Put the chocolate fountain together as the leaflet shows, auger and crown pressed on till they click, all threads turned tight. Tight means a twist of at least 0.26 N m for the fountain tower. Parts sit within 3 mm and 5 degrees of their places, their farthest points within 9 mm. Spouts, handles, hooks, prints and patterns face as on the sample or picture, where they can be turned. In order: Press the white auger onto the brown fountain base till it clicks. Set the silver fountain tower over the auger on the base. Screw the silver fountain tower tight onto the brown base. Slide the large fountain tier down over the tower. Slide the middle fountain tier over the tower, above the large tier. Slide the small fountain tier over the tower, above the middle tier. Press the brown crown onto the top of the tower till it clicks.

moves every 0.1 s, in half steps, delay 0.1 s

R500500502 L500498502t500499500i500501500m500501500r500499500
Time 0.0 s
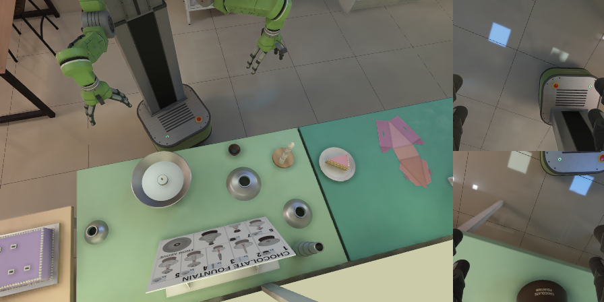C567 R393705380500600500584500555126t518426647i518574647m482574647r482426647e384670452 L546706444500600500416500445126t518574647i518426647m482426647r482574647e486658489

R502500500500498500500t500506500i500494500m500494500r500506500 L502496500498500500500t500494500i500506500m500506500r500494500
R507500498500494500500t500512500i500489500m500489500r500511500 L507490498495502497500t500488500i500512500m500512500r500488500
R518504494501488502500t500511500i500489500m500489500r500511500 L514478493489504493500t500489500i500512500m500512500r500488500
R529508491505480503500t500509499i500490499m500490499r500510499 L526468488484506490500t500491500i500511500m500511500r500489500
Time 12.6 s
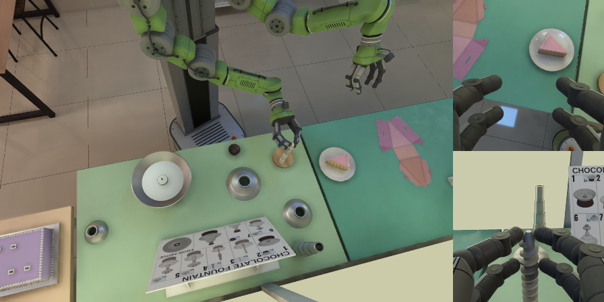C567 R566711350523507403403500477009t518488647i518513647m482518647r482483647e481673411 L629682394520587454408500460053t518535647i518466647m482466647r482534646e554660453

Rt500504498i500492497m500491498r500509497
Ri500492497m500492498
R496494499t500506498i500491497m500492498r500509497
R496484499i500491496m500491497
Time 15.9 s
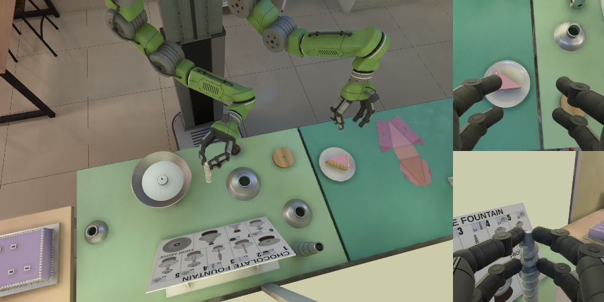C567 R486680318452507413412500548006t518489647i518511646m482516646r482485647e450670413 L606682352506587451401500489053t518535647i518466647m482466647r482534646e550660431

B500500429
B500500437
B500500446
B500500458
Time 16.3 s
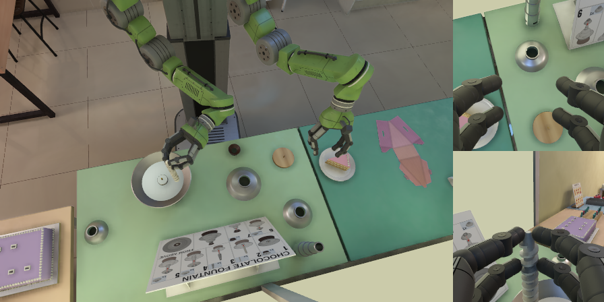C567 R458680319435507424424500565006t518489647i518511646m482516646r482485647e442670419 L582682328496587450400500509053t518535647i518466647m482466647r482534646e543660416

B500500471
B500500486
hold
hold
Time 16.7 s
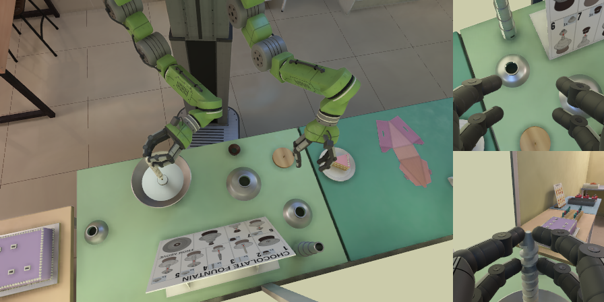C567 R445680321428507431430500572006t518489647i518511646m482516646r482485647e439670422 L569682319491587451402500518053t518535647i518466647m482466647r482534646e540660410

hold
hold
hold
R495506503
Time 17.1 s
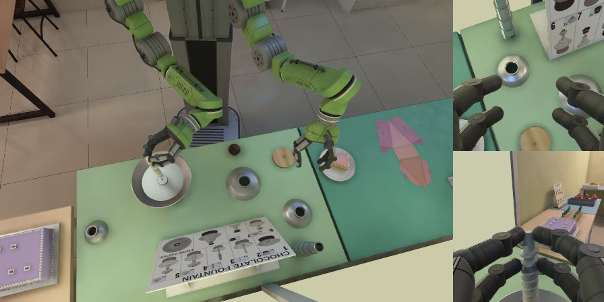C567 R446680321428507431430500572006t518489647i518511646m482516646r482485647e439670422 L570682319491587451402500518053t518535647i518466647m482466647r482534646e540660410

R495512503
R495520505
R495526505
R495528503
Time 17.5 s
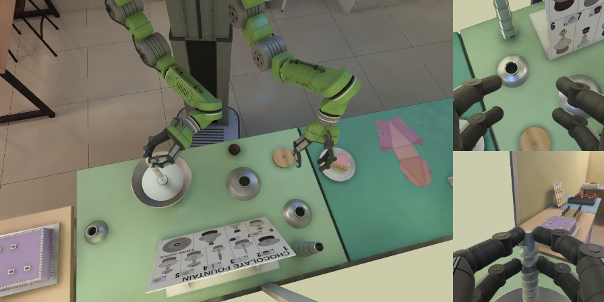C567 R445683322428507431430500572006t518489647i518511646m482516646r482485647e438670422 L570682319491587451402500518053t518535647i518466647m482466647r482534646e540660410

R495524503
R497518503
R498512501
R498506501499500498500
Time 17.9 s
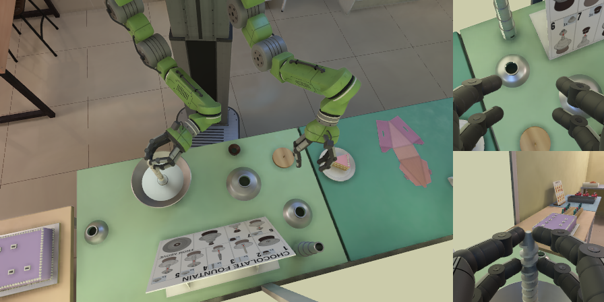C567 R445688322428507431430500572006t519490647i518511646m482516646r482485647e438672422 L570682319491587451402500518053t518535647i518466647m482466647r482534646e540660410

hold
hold
hold
R500506502t500508496i500488495m500487495r500513495
R500514502i500487494m500486495
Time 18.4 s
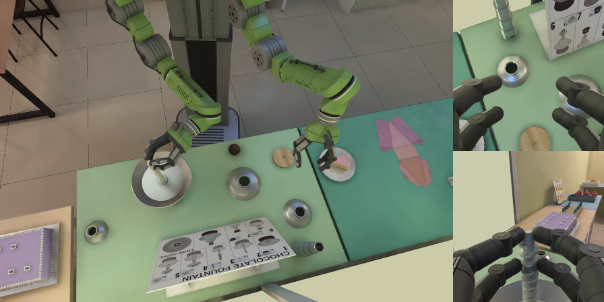C567 R444689322428508431430501572006t519490647i518511646m482516646r482485647e438672422 L570682319491587451402500518053t518535647i518466647m482466647r482534646e540660410

R498520501t500508496
R498522501502500500500m500486494
R495526503502500499500t500509496i500486494m500485494r500514494
R496530501t499510496i500484493m500483493r500516494
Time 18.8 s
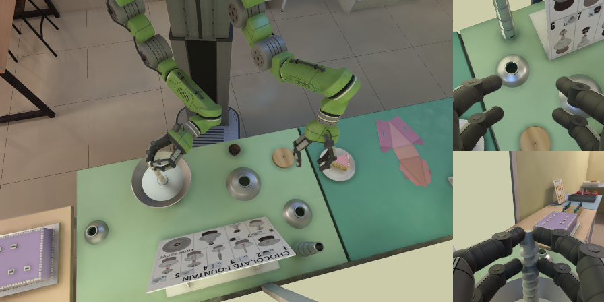C567 R445691322428507430430501572006t519490646i518511646m482516646r482486646e439672422 L570681320491587451402500518053t518535647i518466647m482466647r482534646e540660410

R496534499505500497500t499512495i500482492m500481493r500518492
R496536499t499512494i500481490m500480491r500519491
Ri500480490
R499532498m500479491
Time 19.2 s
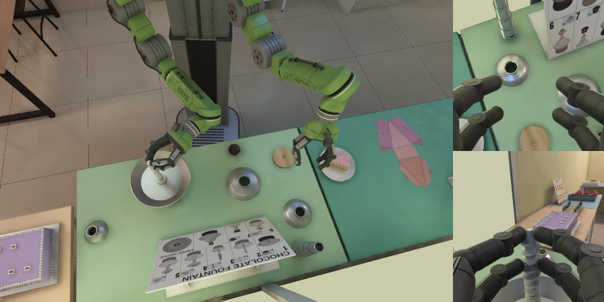C567 R444691322428507430430502572006t519491646i518513647m482517647r482488646e439672421 L569681320491586450402500518053t518535647i518466647m482466647r482534646e540660410

R500520500504500499500
R500506500504500501500
R500504500
R502504500
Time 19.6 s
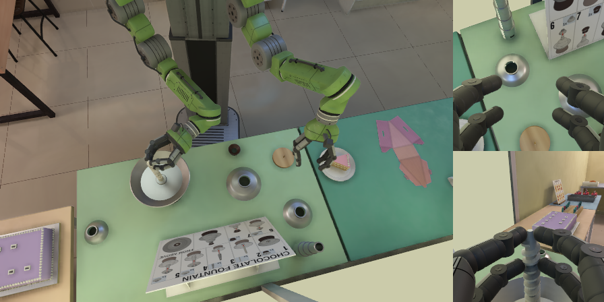C567 R444691322428507431431501572005t519492645i518513646m482517647r482488645e439672422 L570682320491587451402500518053t518535647i518466647m482466647r482534646e540660410

hold
hold
R504500499
R505496497
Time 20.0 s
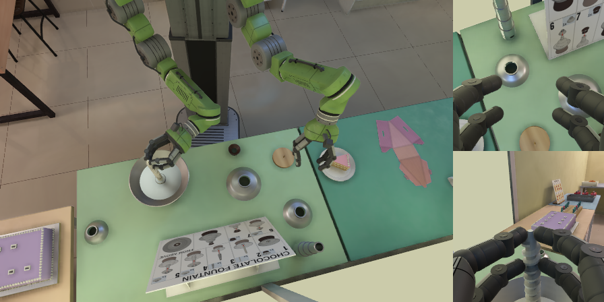C567 R443691322428507431431501572005t519492645i518513646m482517647r482489645e439672422 L569681320491587451402500518053t518535647i518466647m482466647r482534646e540660410

hold
R506498499
hold
hold
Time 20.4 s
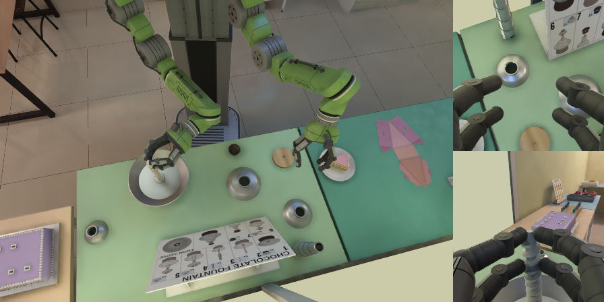C567 R444690322428508431431500572005t519492645i518513646m482518647r482489645e439672422 L570681319491587451402500518053t518535647i518466647m482466647r482534646e540660410

R498500501t500509496i500483492m500481492r500513494
R492500506t500504498i500493497m500492497r500505498
R488500507t500499500i500501500m500499500r500499500
R486500507m500501500
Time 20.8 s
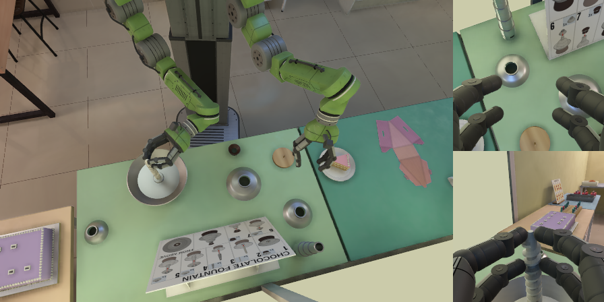C567 R442690323428508431431500572006t519492645i518514647m482519647r482489645e438672423 L570681319491587451402500518053t518535647i518466647m482466647r482534646e540660410

R484498506t500497500i500500499r500497500
R486496507t500496500i500499499m500500499r500496500
Rt500494500i500502499m500502499r500495500
R495498503500500502500t500487501i500509500m500509499r500489501
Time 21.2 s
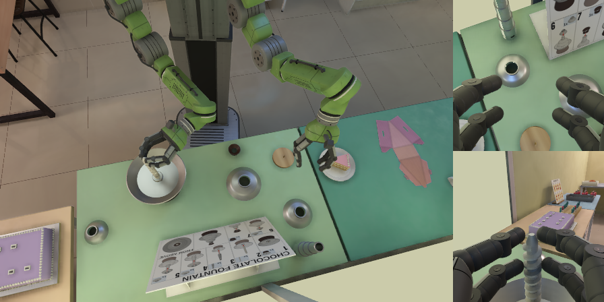C567 R440690324428508431430500572011t519489645i518516646m482522647r482486645e435673425 L570682319491587451402500518053t518535647i518466647m482466647r482534646e540660410

Rt500483501i500514500m500515499r500484501
R497500503t500481501i500517500m500516500r500481501
Ri500512500m500509500r500487501
Rm500502500
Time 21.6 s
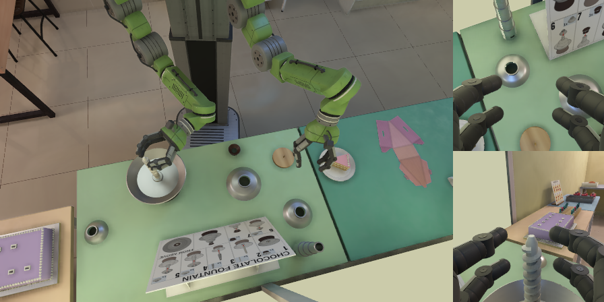C567 R439690324428507431430500572046t519469646i518531646m482536646r482469646e435673426 L570682319491587451402500518053t518535647i518466647m482466647r482534646e540660410

Rt500497500m500498500
hold
Rr500499500
R506496510 L499502496496500501500
R514492518 L501508488492500500500
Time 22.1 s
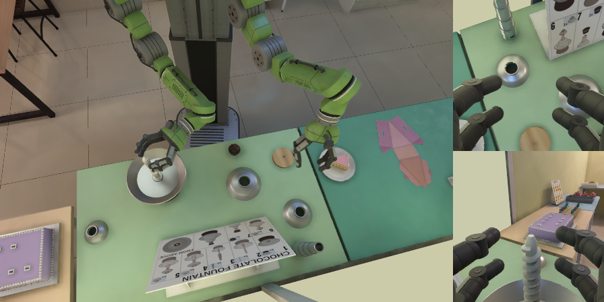C567 R439690324428507431431500572054t519465646i518535646m482536646r482465647e435673426 L570682319491587451402500518053t518535647i518466647m482466647r482534646e540660410

R531486534 L504518476485498503500
R546478548500498498500 L507526463478498505500
R562466560506494493500 L510536449470498505500
R572454567512492486500i500499500m500499500r500501500 L513542439464496506500
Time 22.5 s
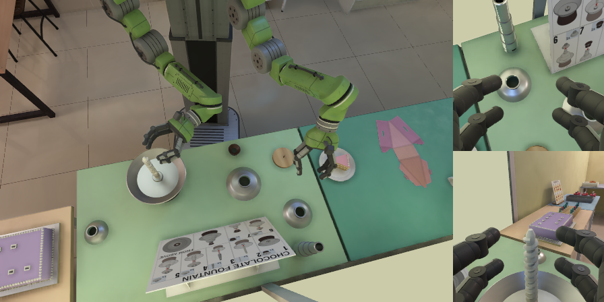C567 R447687332429508430429500571055t519465646i518535646m482536646r482465647e435672427 L571686312489580441402500518053t518535647i518465647m482465647r482534646e540663410

R576444570519488482500t500501500i500500501 L514546433459496507500
R576438570521486480500 L513546431459496507500
R576438570523484481500 L513546431458496504500
R572440567526484479500 L513548431458496504500
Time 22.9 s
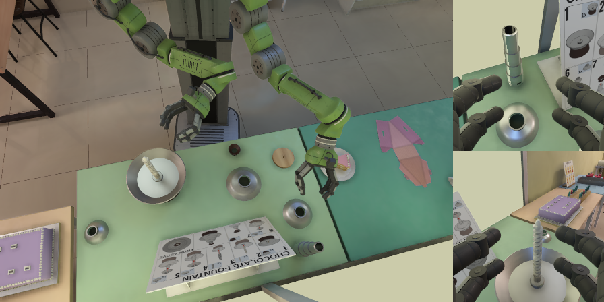C567 R463676346438526426423500564054t519465646i518535647m482535646r482465647e435667430 L574695297487561422401499516053t518535647i518465647m482465647r482534646e541670410

R559450562529484480500 L513548431458496504500
R544462556530482478500i500500499 L512546433460496505500
R516484545531482481500e484488508 L512542441466496504500e508508483
R486508532531482481500 L509534453472496504500
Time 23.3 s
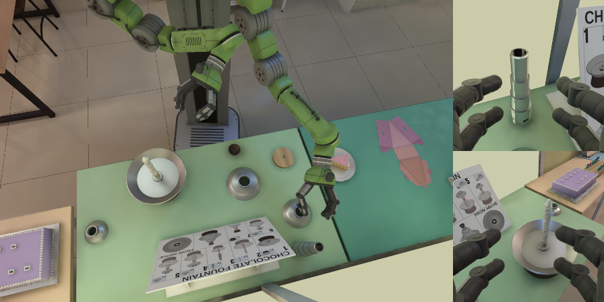C567 R475668358454549426415500553054t519465646i518535647m482535646r482465647e436660431 L577704282487537408401500514053t518535647i518465647m482465647r482534646e543675406

R452536513531482483500 L506522468479496503500
R428554501530482485500 L503510480485498501500
R411566493530484487500
R408570488528486488500 L498500500
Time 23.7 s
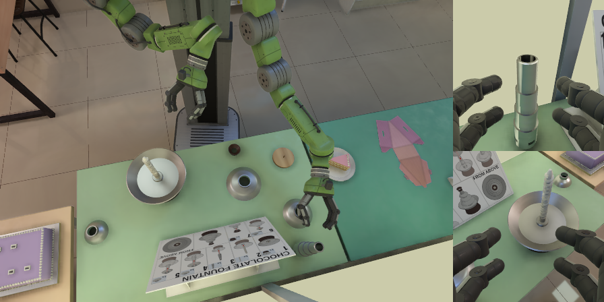C567 R465677360470569434409500541054t519465646i518535646m482535646r482465647e425663436 L578709276488524404401500512053t518535647i518465647m482465647r482534646e546676401

R409572486525486490500
R413570487523486489500
R423562488521488491500e504526544 Le500498498
R436552491518490494500
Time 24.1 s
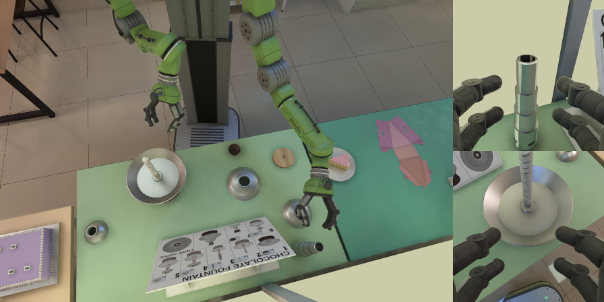C567 R447692357482582446405500532054t519465646i518535646m482535646r482465647e417668448 L578709276488524404401500512053t518535647i518465647m482465647r482534646e546676400

R456536494513494497500
R472522497509496498500
R486510499
hold
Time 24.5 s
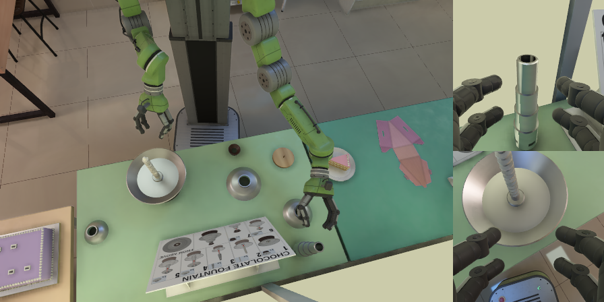C567 R439699355486587452404500528054t519465646i518535646m482535646r482465647e419671452 L578709276488524404401500512053t518535647i518465647m482465647r482534646e546675400

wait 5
R500500502
hold
hold
hold
L498498491t500495500i500505500m500505500r500496500
L496502481t500496499i500506499m500506499r500495499
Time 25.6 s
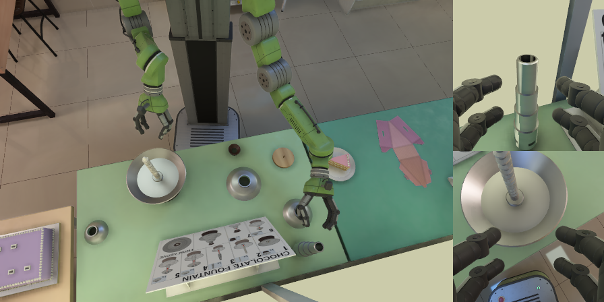C567 R439699355486587452404500528054t519465646i518535646m482535646r482465647e420671452 L578709276488524404401500512053t518535647i518465647m482465647r482534646e546675400

L495504462t500498500i500502500m500502500r500498500
L494510449t500497500i500503500m500503500r500497500
L495508443500498500500t500493499i500508499m500508499r500491499
L494510449t500496500i500504500m500504500r500496500
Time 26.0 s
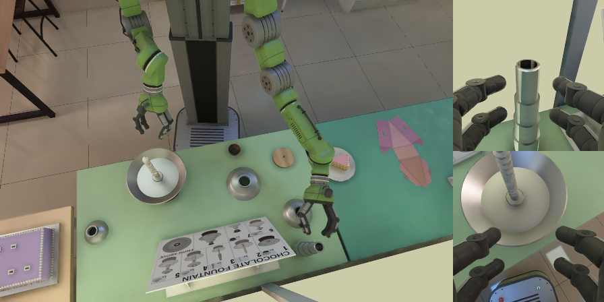C567 R439699355486587452404500528054t519465646i518535646m482535646r482465647e420671452 L578710268488524404401500512045t518531647i518470646m482470646r482531646e549672393

L495504462t500497500i500504500m500504500r500496500
L495500476t500494499i500508498m500508498r500492498
Lt500500501i500499501m500499501r500501501
L498498500t500502501r500502501
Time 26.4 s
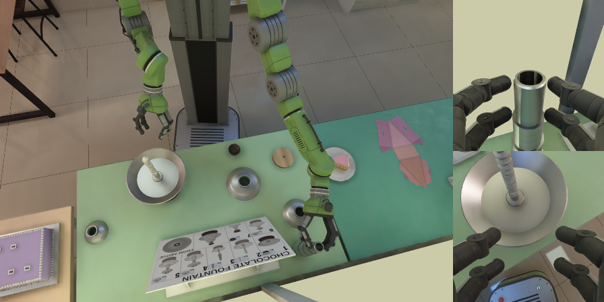C567 R439699355486587452404500528054t519465646i518535646m482535646r482465647e420671452 L577712259489524404401500512032t518525646i518476646m482476646r482524646e551667384

Lr500505501
Lt500501500i500498500m500498500r500502500
Lt500496500i500503500m500503500r500497500
Lt500494500i500506500m500506500r500495500
